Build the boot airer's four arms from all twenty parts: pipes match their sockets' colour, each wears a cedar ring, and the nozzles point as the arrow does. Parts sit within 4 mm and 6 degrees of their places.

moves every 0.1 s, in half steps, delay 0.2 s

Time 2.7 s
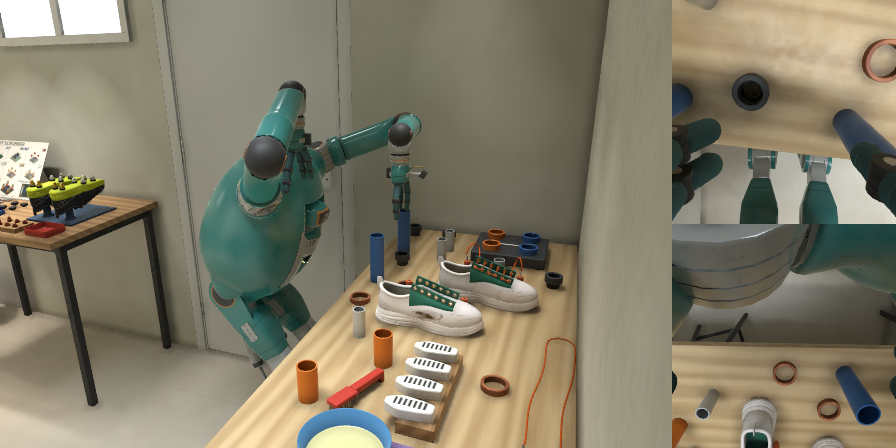C519 R469593614501600501532499595126t500425646i512574647m488574647e457562545 L545628652501600500468500405078t500550646i512455647m488455647e556575726

Lt500489499i500507499m500507499
Lt500497500i500499500m500499500
B501498496
B505491486
B509483473
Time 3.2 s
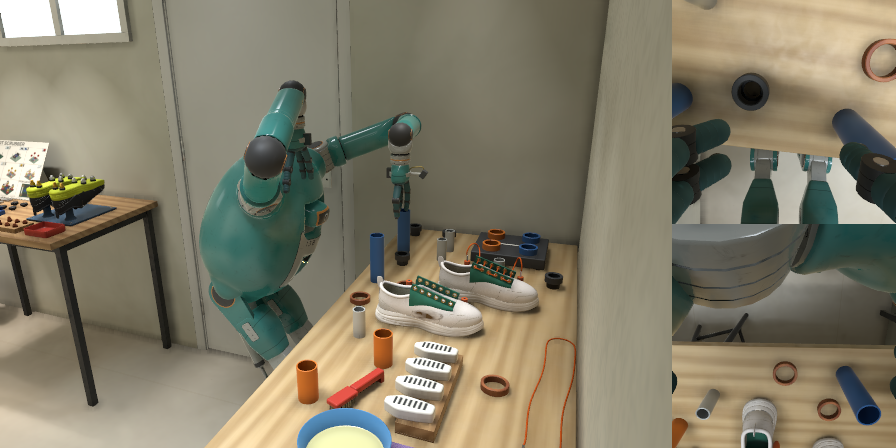C519 R469593614501600500532499595126t500425646i512574647m488574647e457562545 L545628652501600500468500405067t500543645i512459646m488459646e556575726

R501502493500500500500 B512476463
B514472457
B514472458
B511477465
R499498503 B507485477
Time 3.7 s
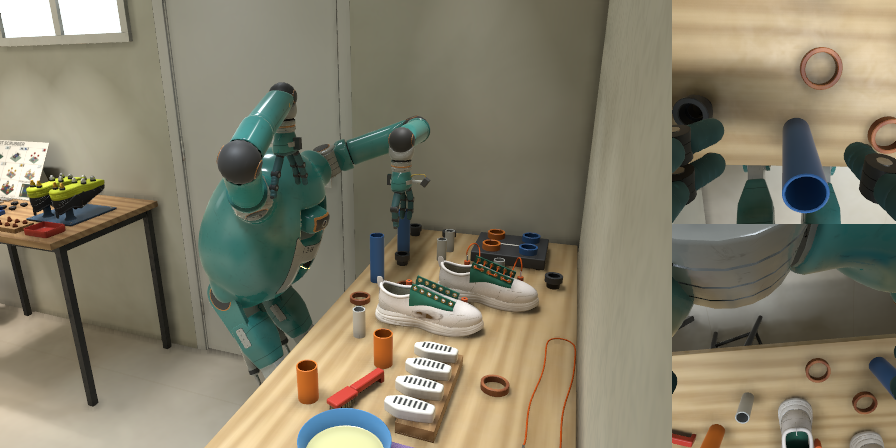C519 R463593599501600500543500590126t500425646i512574647m488574647e445561534 L542628627501600500456500410072t500545645i512456647m488456647e562575703

B503494490
hold
hold
hold
hold
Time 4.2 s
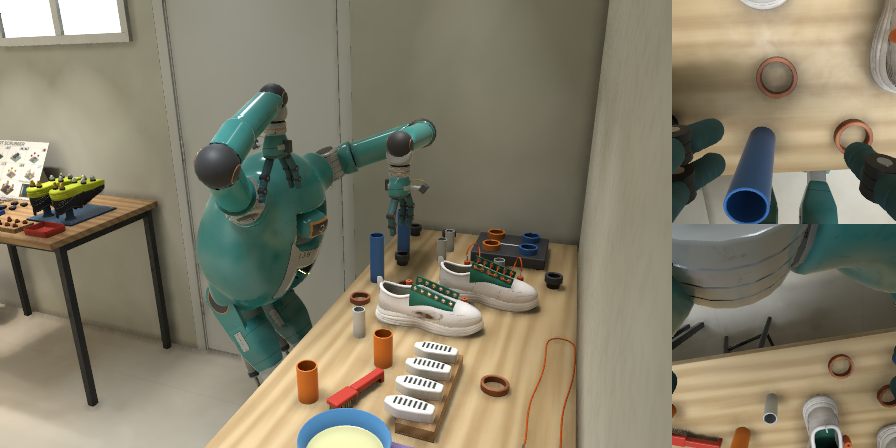C519 R459593592501600500549500587126t500425646i512574647m488574647e435561526 L540628615501600500451500413072t500545645i512456647m488456647e564575685

hold
hold
hold
L480508489500492500500
L460516477500484500500
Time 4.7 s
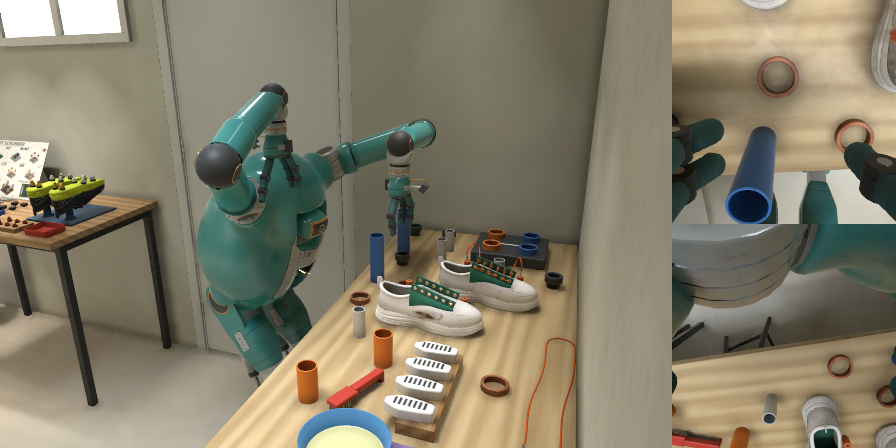C519 R459593592501600500549500587126t500425646i512574647m488574647e435561526 L540628615501600500451500413072t500545645i512456647m488456647e564575686

L443524467501478502500
L432532462501474502500
L435550462500474500500
L443566467498478501500
L452580473500482503500
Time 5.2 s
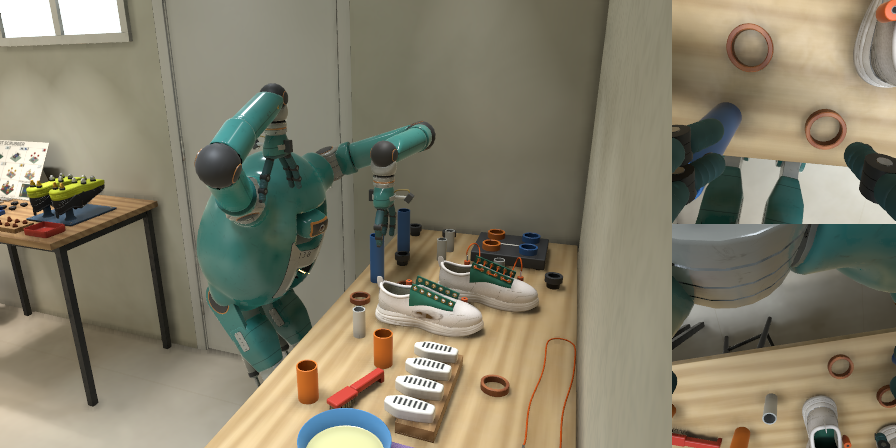C519 R459593592501600500549500587126t500425646i512574647m488574647e435561526 L527634607501600500468501405072t500545645i512456647m488456647e562575675

L458584478501484502500
L462584480500486500500e486534456
L466578482498488501500
L473562485498490501500
L482546491500492500500
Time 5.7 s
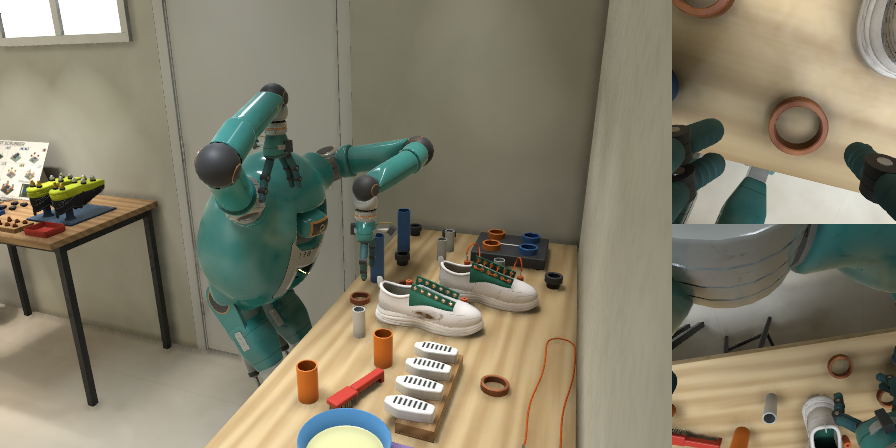C519 R459593592501600500548500587126t500425646i512574647m488574647e435561526 L515656601501600500484501401072t500545645i512456647m488456647e558584661

L491522494
L498508497498498501500
L500500500
hold
hold
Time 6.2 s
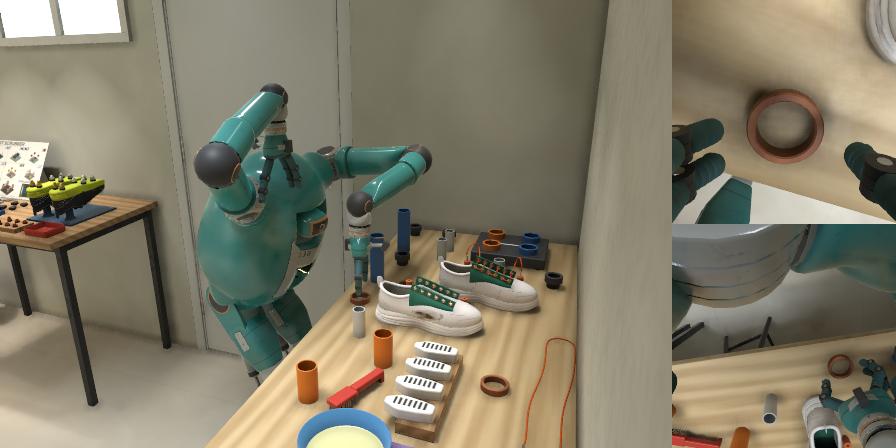C519 R459593592501600500549500587126t500425646i512574647m488574647e435561526 L511665599500600500489500401072t500545645i512456647m488456647e557590656

hold
L503520500t500497500i500502500m500502500
L503538500t500490500i500508500m500508500
L502544499t500496500i500503500m500503500
L502538499t500488499i500510499m500510499
L500522500t500503500i500498500m500498500
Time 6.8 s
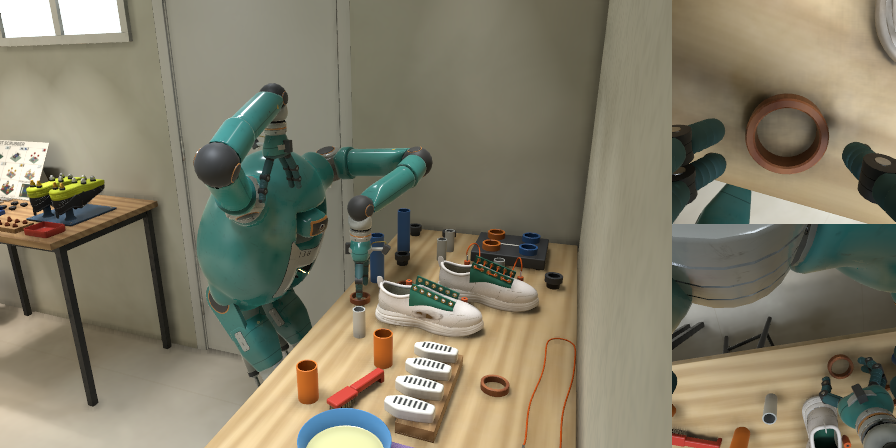C519 R459593592501600500549500587126t500425646i512574647m488574647e435561526 L512669599500600500489500401068t500543645i512458647m488458647e557593656

hold
Lt500507500m500495500
hold
L500502500t500495500i500505500m500505500
Lt500495500i500505500m500505500
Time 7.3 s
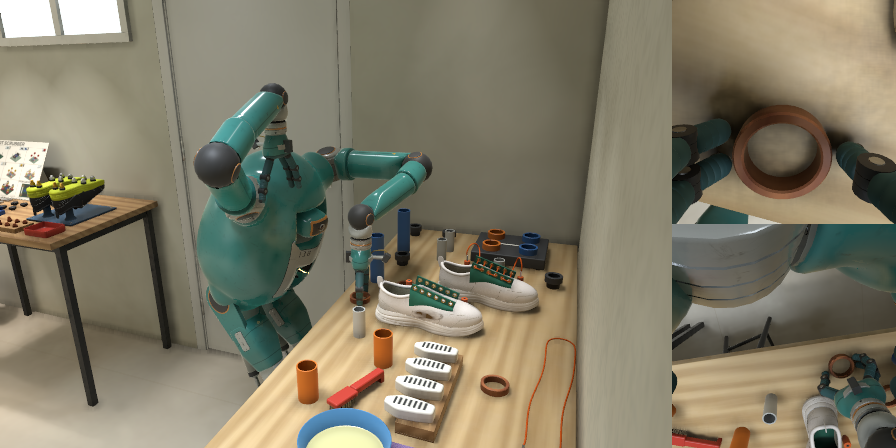C519 R459593592501600500549500587126t500425646i512574647m488574647e435561526 L512674599500600500489500401065t500541645i512460647m488460647e557596655

L500500500t500495500i500505500m500505500
Lt500495500i500505500m500505500
Lt500495500i500505500m500505500
Lt500495500i500505500m500505500
Lt500501500i500505500m500499500
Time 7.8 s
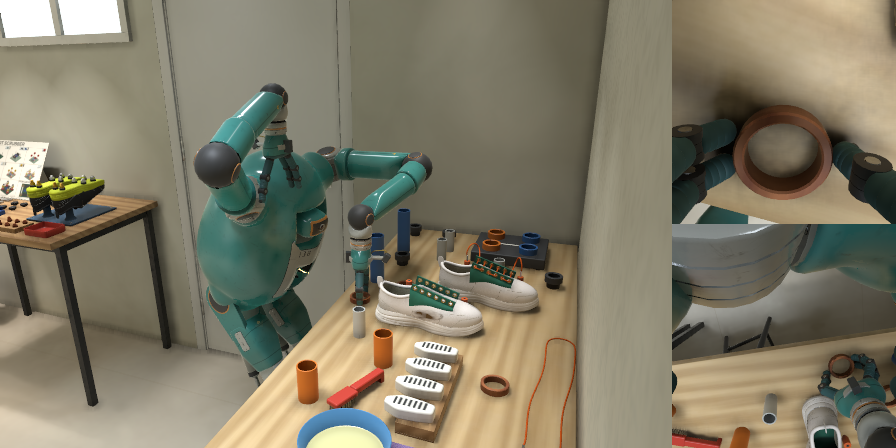C519 R459593592501600500549500587126t500425646i512574647m488574647e435561526 L512674599500600500489500401056t500537645i512464647m488464647e557596655

Lt500499500i500501500m500501500
L500496500t500493499i500504499m500505499
L501476502t500487498i500507499m500509499
L505450504t500485497i500510498m500511498
L515426507
L525412512502498499500t500486497i500511498m500512498
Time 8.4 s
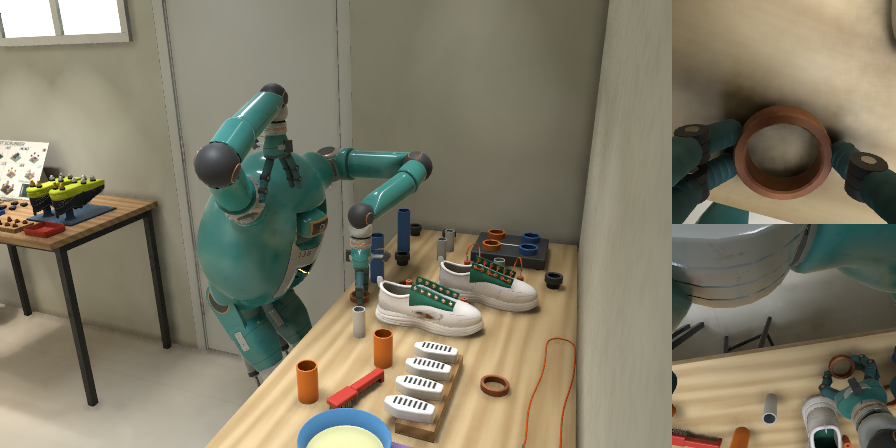C519 R459593592501600500549500587126t500425646i512574647m488574647e435561526 L512673599500600500489500401052t500535646i512467647m488465647e557595656

L537408518502496499500
L543410524500496500500
L551414528500494500500e512448555
L558418530500494500500
L564430536500494500500
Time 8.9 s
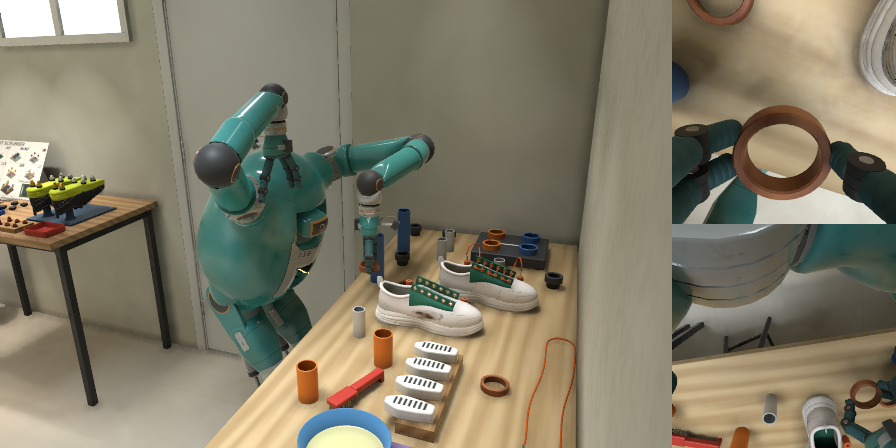C519 R459593592501600500549500587126t500425646i512574647m488574647e435561526 L519649603500600500491500400050t500534645i512468647m488465647e560582665

L573442542502492499500
L580460549503490500500
L584474551500490500500
L587486554500490500500
L588492556502490499500
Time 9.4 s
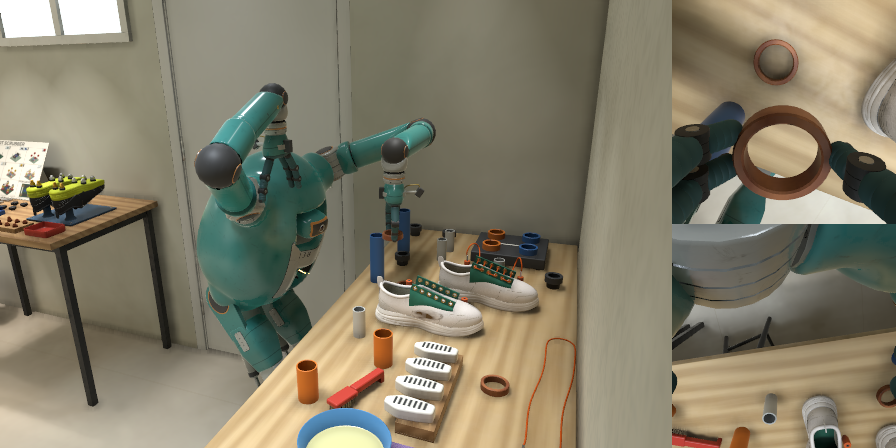C519 R459593592501600500549500587126t500425646i512574647m488574647e435561526 L538631614500600500499500400050t500534645i512468647m488466647e564574684

L588498556502490499500e502504567
L586502557500490500500e498502564
L584506558500490500500
L583514559502490499500
L581520561500490497500
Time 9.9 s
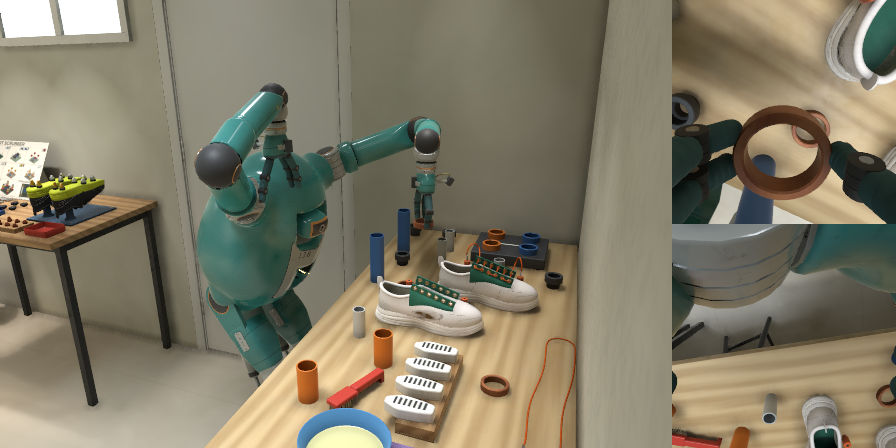C519 R459593592501600500549500587126t500425646i512574647m488574647e435561526 L562629629499600500508500400050t500534645i512468647m488466647e565575704

L579526562500490497500
L578530563500490500500
L575532562500490500500
L575532562502490499500
L575532562502490499500e493512529
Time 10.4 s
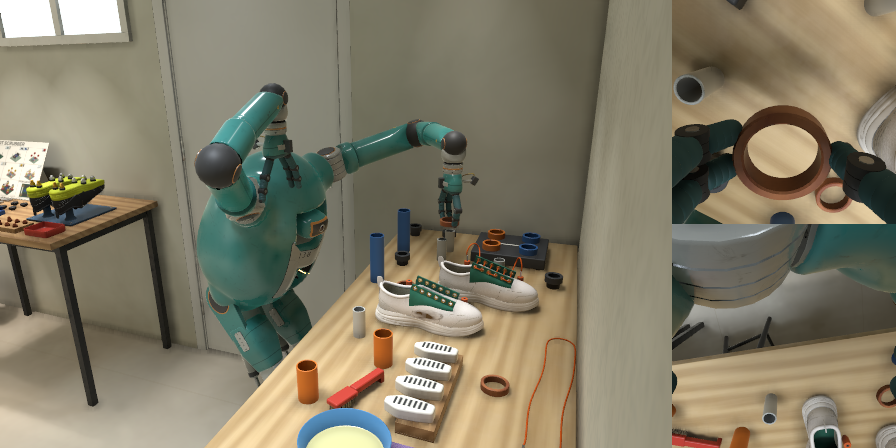C519 R459593592501600500549500587126t500425646i512574647m488574647e435561526 L585635646500600500518500402050t500534645i512468647m488466647e565581718

L575530562499490498500e494508523
L575528565499490498500
L574528568500490500500
L574526571502490499500
L572524572502490499500
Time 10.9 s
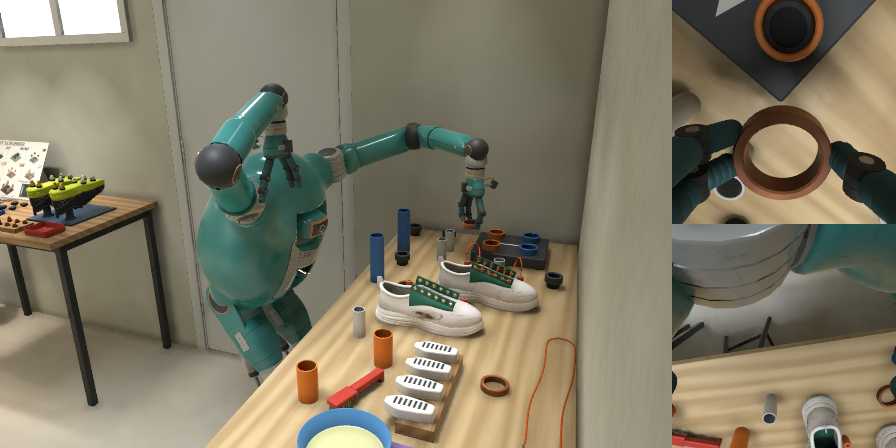C519 R459593592501600500549500587126t500425646i512574647m488574647e435561526 L605643664500600500527500404050t500534645i512468647m488466647e563584726

L571522570499490498500
L570522569499490498500
L566522566502490499500
L550520551502494499500
L534518535500496500500
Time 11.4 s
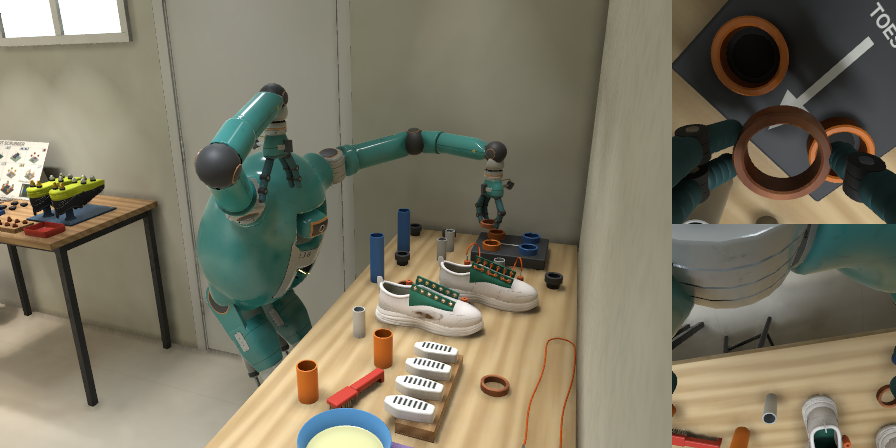C519 R459593592501600500549500587126t500425646i512574647m488574647e435561526 L625650684500600499536500407050t500534645i512468647m488466647e564590727

L517510517
hold
L500500500500500497500
hold
hold
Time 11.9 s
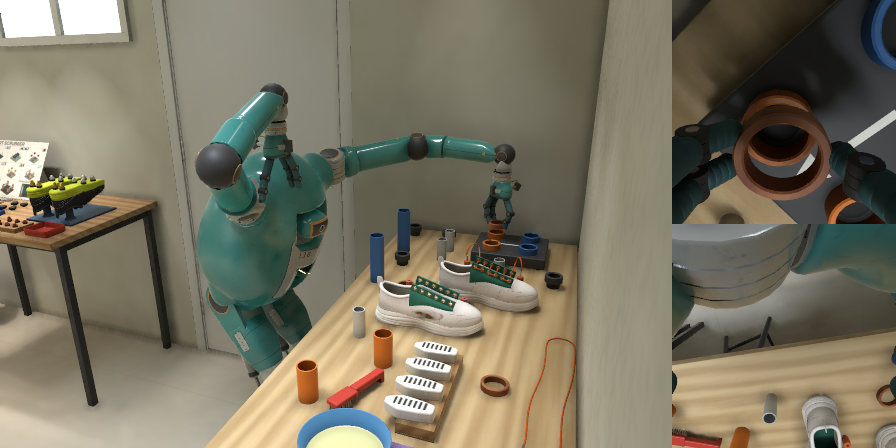C519 R459593592501600500549500587126t500425646i512574647m488574647e435561526 L633653692499600500539500408050t500534645i512468647m488466647e566593723

L500508503501500502500
L501518504501500504500
L501520504
L501516502
L500512500
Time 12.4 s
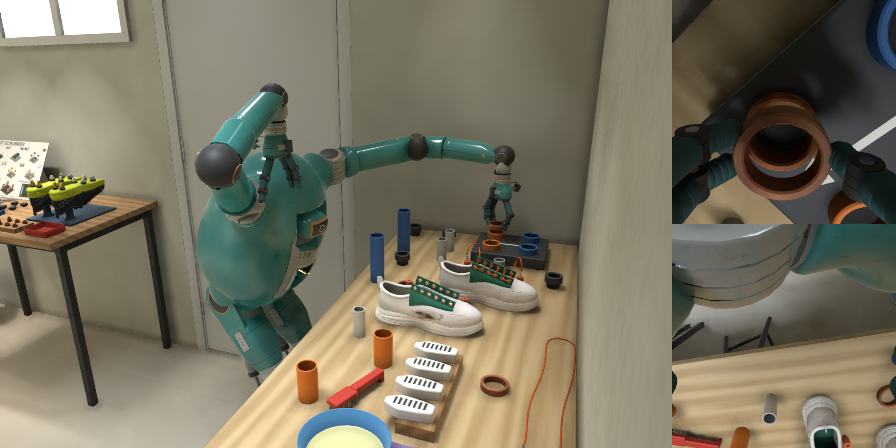C519 R459593592501600500549500587126t500425646i512574647m488574647e435561526 L633655693499600500539501408050t500534645i512468647m488466647e566594723

L499510498
hold
L500502500
hold
hold
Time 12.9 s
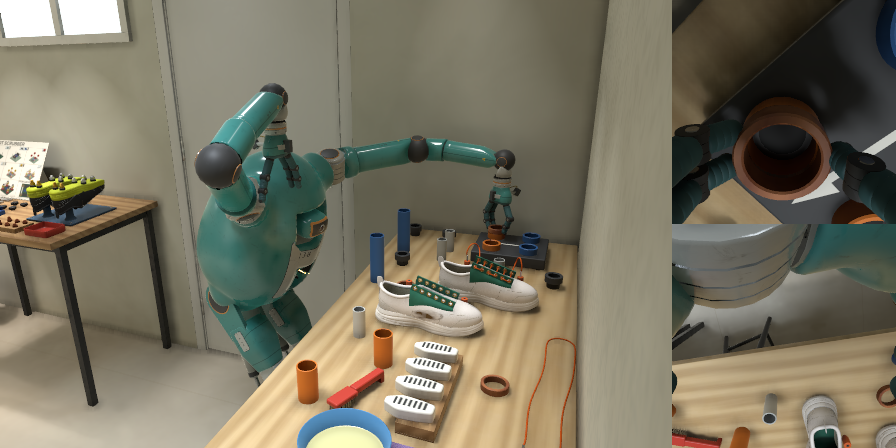C519 R459593592501600500549500587126t500425646i512574647m488574647e435561526 L633658693499600500539500408050t500534645i512468647m488466647e566595723

L501502502500498500500t500493499i500505499m500506499
Lt500499500i500501500m500501500
Lt500502500i500498500m500498500
Lt500503500i500497500m500497500
Lt500503500i500496500m500496500
L499496498t500508500i500491500m500492500
L498474497t500509500i500490500
